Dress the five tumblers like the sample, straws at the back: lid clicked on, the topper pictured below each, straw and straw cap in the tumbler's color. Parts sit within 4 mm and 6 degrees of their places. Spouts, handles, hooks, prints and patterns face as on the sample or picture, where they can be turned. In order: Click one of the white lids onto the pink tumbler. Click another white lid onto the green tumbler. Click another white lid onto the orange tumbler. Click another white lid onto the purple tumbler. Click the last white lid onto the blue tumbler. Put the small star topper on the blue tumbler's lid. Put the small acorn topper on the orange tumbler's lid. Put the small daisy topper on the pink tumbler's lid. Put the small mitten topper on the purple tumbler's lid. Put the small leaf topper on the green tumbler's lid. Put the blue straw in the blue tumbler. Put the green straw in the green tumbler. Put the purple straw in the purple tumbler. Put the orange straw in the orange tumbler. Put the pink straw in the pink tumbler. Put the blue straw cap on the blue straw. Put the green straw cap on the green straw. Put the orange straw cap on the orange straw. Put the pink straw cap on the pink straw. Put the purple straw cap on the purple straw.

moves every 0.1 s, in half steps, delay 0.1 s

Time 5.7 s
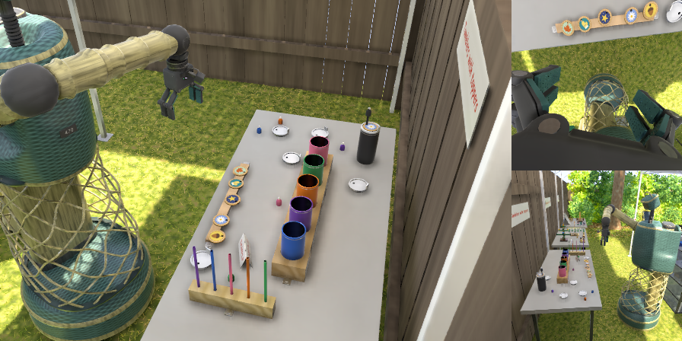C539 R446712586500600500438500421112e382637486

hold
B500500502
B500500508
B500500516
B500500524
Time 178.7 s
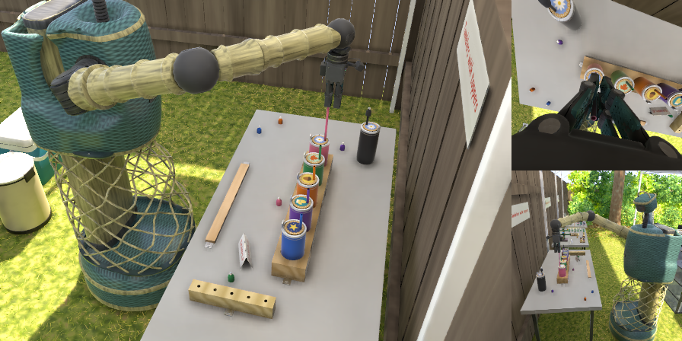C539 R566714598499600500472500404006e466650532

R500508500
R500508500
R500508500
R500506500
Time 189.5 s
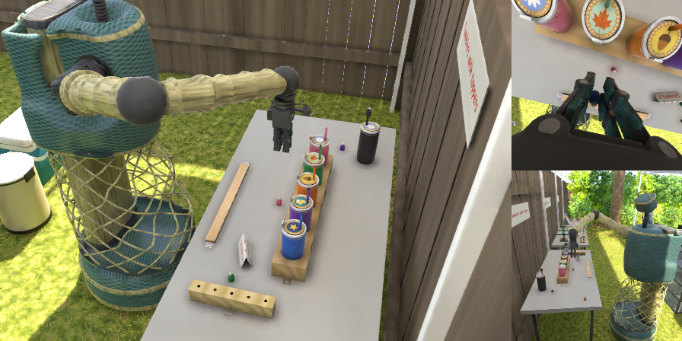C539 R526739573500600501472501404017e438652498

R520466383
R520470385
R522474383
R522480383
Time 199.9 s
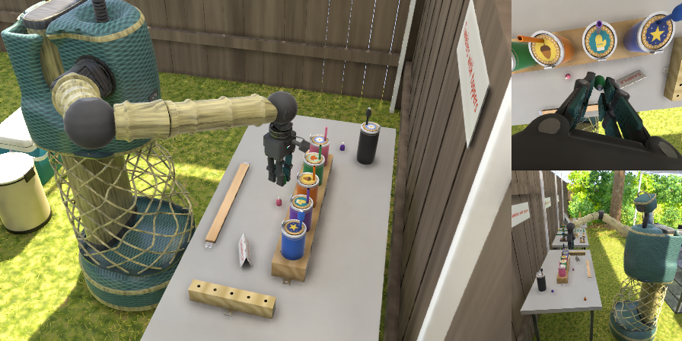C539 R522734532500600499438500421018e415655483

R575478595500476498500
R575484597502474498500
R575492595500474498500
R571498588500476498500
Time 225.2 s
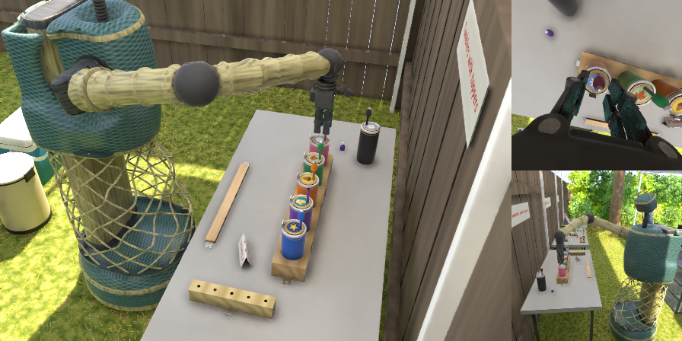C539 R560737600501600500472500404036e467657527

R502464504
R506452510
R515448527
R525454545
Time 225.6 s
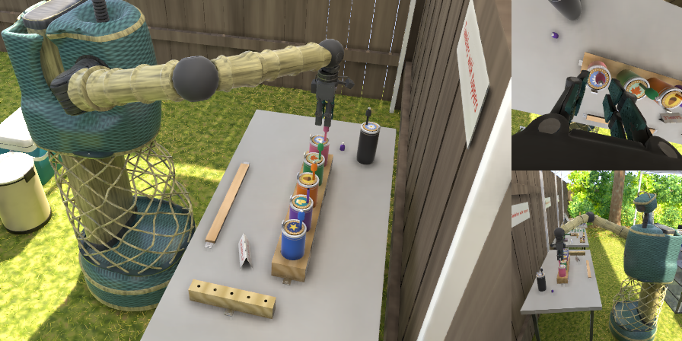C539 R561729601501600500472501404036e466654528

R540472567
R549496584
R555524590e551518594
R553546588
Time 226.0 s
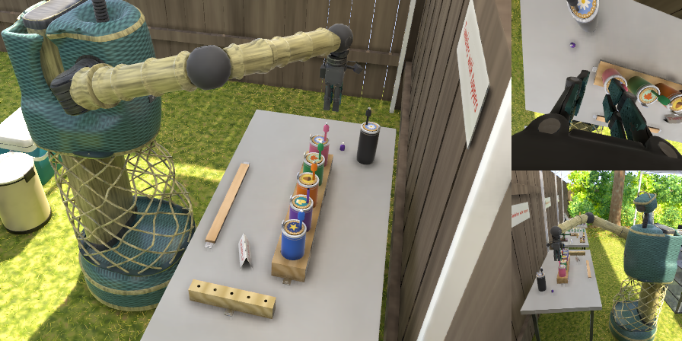C539 R570725616500600500473500404036e473653542

R545570578
R538590565
R530606549
R525614539
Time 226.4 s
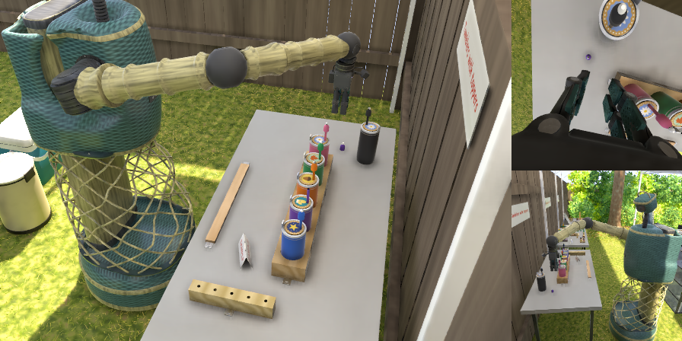C539 R580741632500600500472500404036e483663560

R517618527
R511616520
R508602514
R506582510
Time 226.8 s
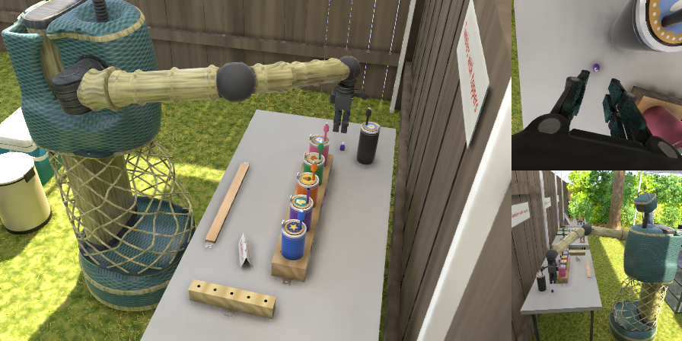C539 R583766638500600500472500404036e489678568

R504554504
R500532502
R500512500
hold
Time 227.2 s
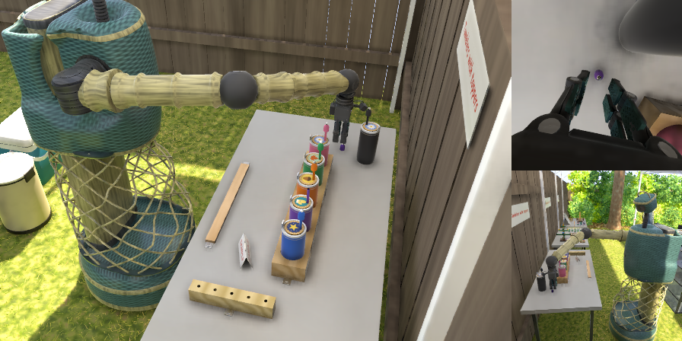C539 R584776639500600500472500404036e491686571

hold
hold
R500500500
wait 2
R500506500e500496504
R500514500
R500524500
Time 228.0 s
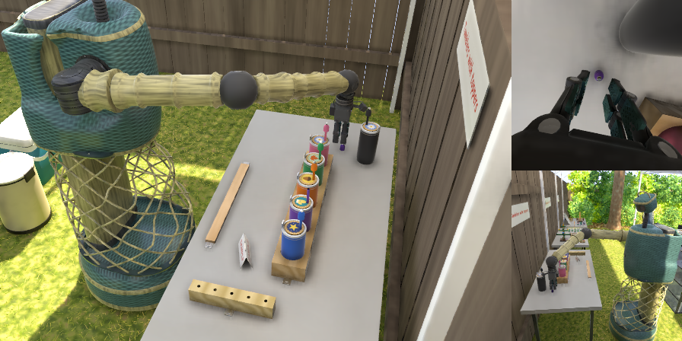C539 R584777639501600500472500404036e491686571

R498532498
R498534498
R500530498
R500522500
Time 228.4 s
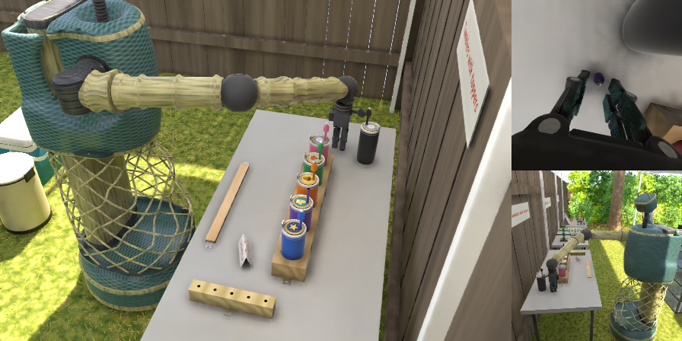C539 R584784639500600500472500404036e491690572

R500514500
R500506500
hold
R500500500500500500476
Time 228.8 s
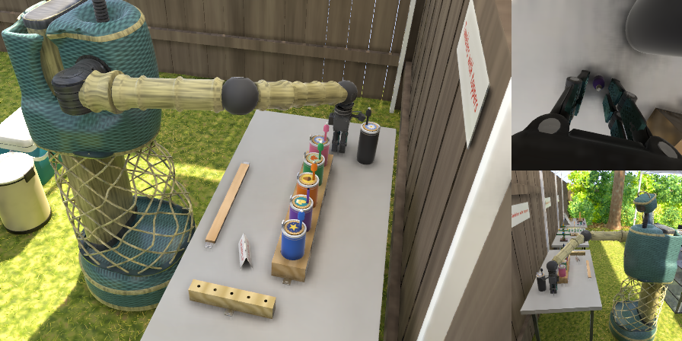C539 R584787639500600500472500404036e491692572

hold
hold
hold
hold
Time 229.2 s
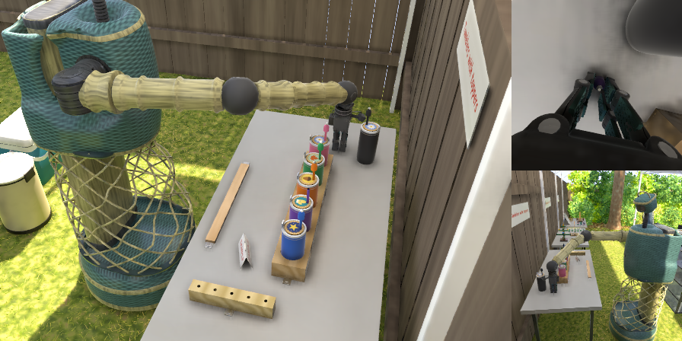C539 R584787639500600500472500404018e491692572

hold
R500490500
R500478500500500500490
R498456498
R496438494
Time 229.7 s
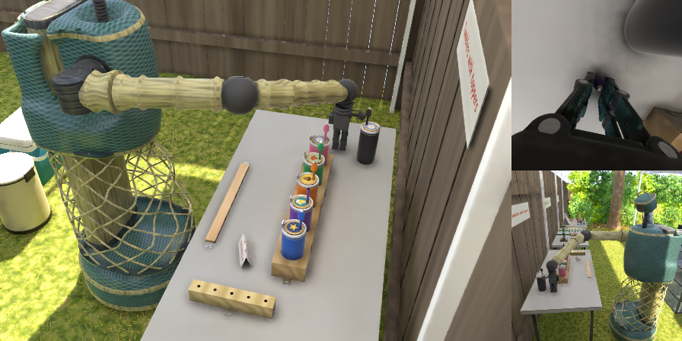C539 R584785639500600500472500404018e491691572

R494414486
R491398480
R487388470
R483388459e475426459
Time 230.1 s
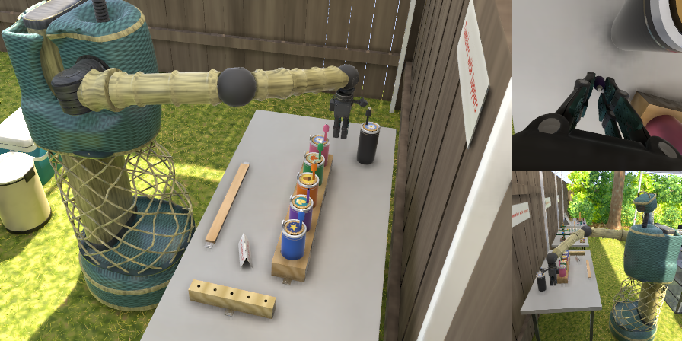C539 R583767636501600500472501404018e489680567

R482390447
R478394439
R474402429
R471408423
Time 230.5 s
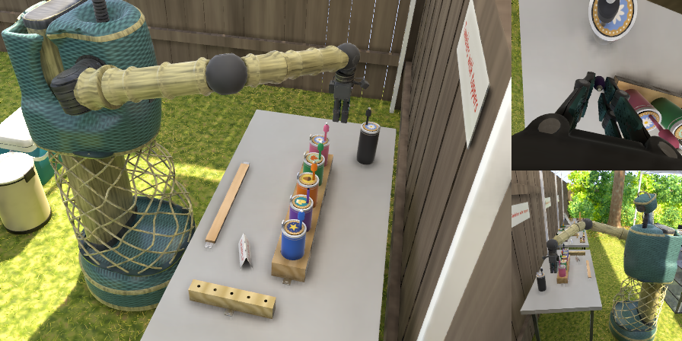C539 R579743625501600500472501404018e483665556

R467424415
R465444407
R463466397
R460480387
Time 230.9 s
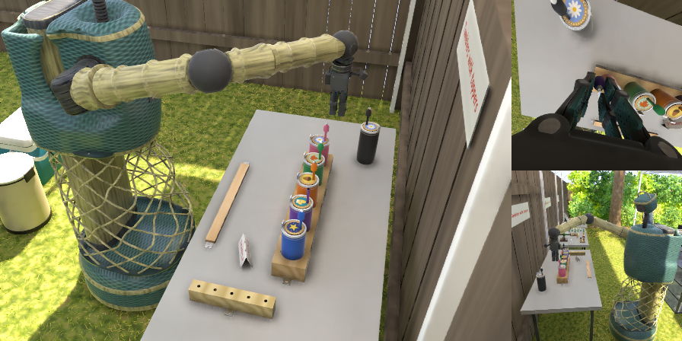C539 R572726607501600501472501404018e473655540

R458492383
R458498383e441492420
R458500383
R456500382
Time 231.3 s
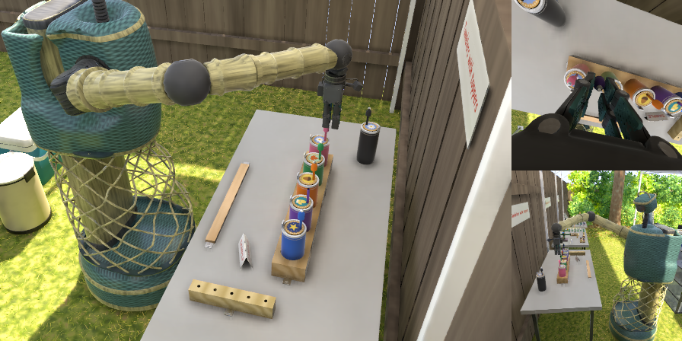C539 R563724582501600501473501404018e460653520

R456500380
R458500381
R458500383
R458502387
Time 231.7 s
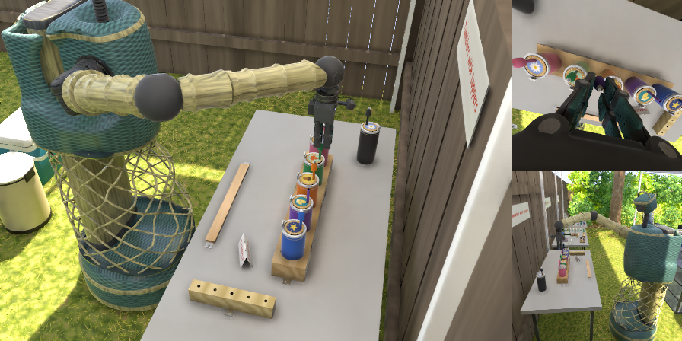C539 R553724555501600501472501404018e445654503

R458508389
R462516395
R467522411
R474524433
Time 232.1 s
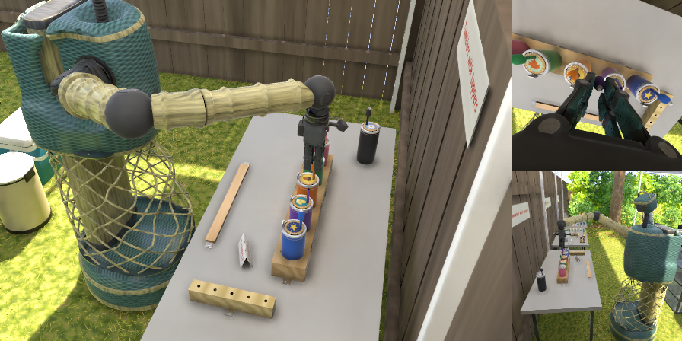C539 R544726530501600501472501404018e431657491

R485522459
R493516478
R496510490
hold
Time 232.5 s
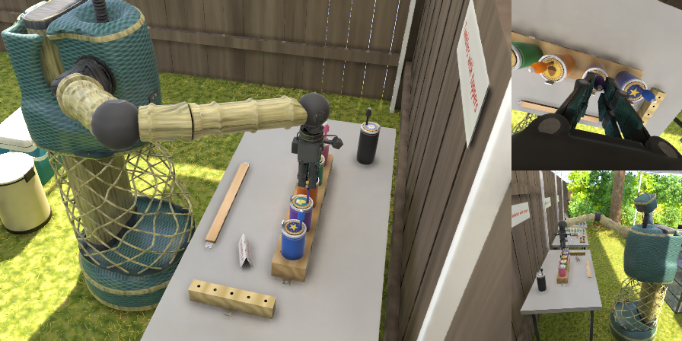C539 R540731520501600501472501404018e425660486

R500500502
hold
hold
hold
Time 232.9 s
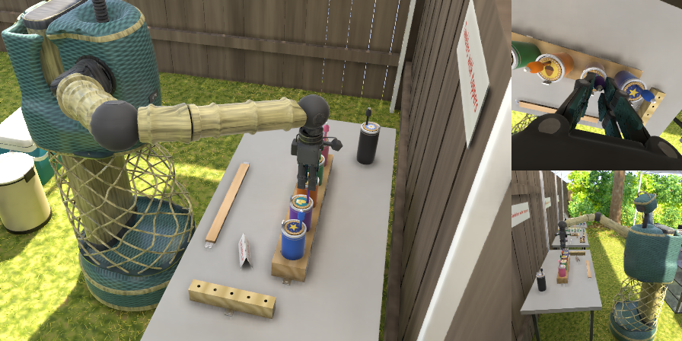C539 R540731519501600500472500404018e425660486

hold
R498500502
R496502506
R492502508
R492502508
R494504508
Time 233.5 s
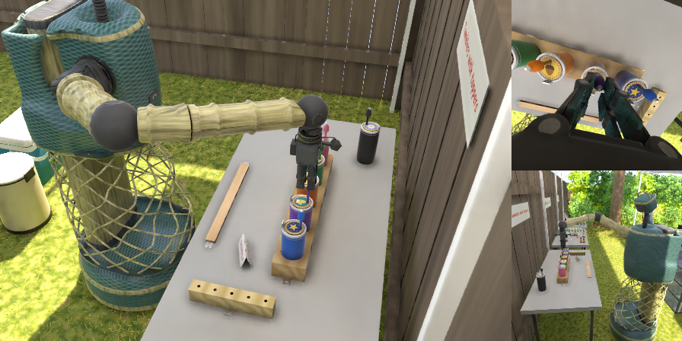C539 R539732520501600500472500404018e424660486

R496508504
R498510502
R500510500
R500510500
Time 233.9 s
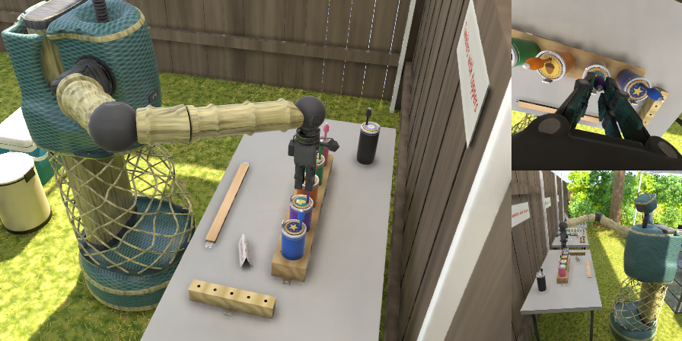C539 R538733521501600500472500404018e424661485

R500510502
R500510502
R500512502
R500512502
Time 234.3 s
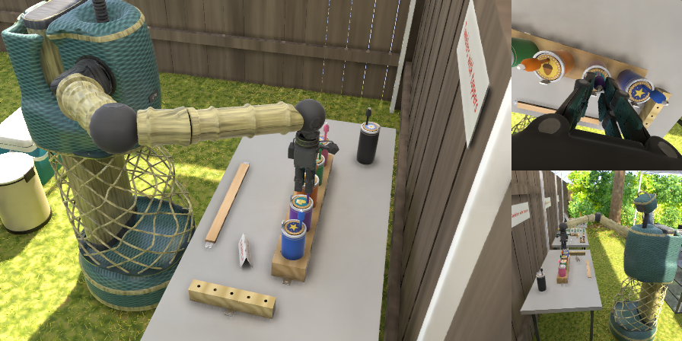C539 R538736521501600500472500404018e424662485

R500512500
R500512500
hold
hold
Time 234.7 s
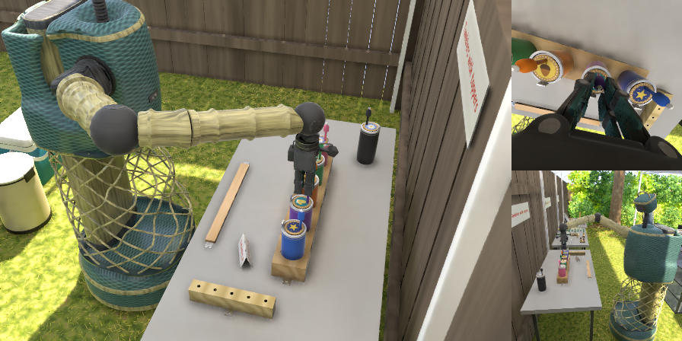C539 R538738521501600500472500404018e424663485

hold
R500502500500500502518
hold
R502500502500500500500
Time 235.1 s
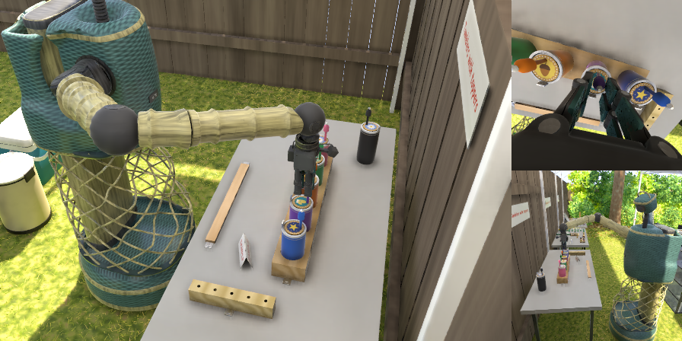C539 R538738521500600500472500404032e425663485

hold
R500496502
R500490500
R500480500
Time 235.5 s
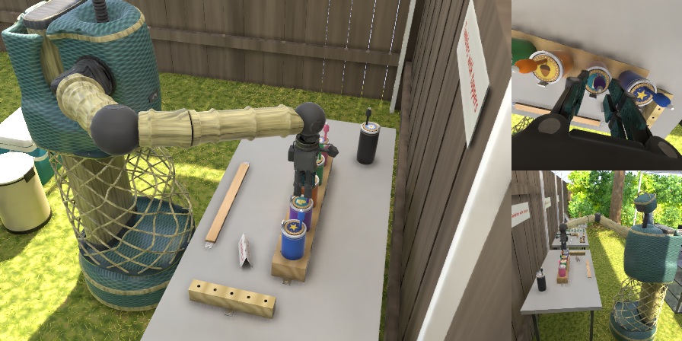C539 R538738521500600500472500404036e425663485

R500462502
R498446502
R492434504
R484430505
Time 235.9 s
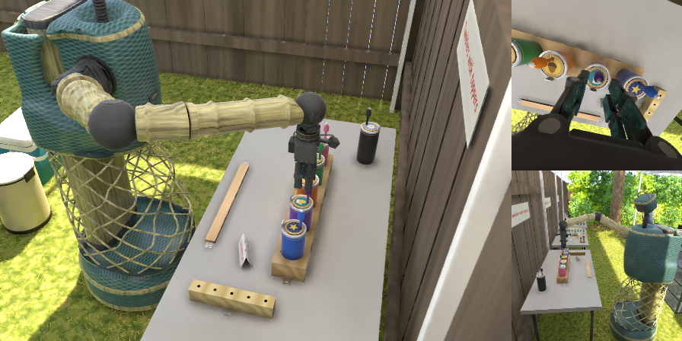C539 R538729521501600500472501404036e424660486

R470432509
R458438513
R451448514
R453460514
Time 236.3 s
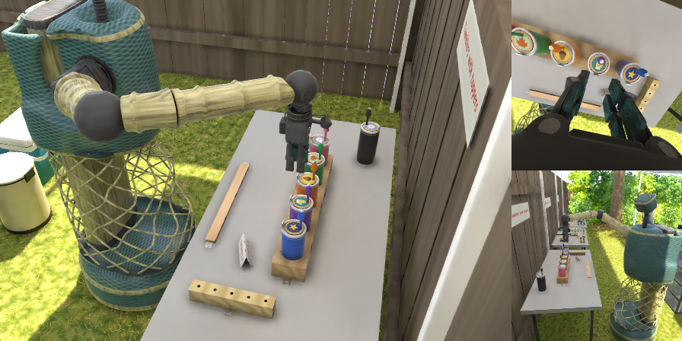C539 R531714523501600500472500404036e418654485

R464474511
R478486507
R490494504
hold
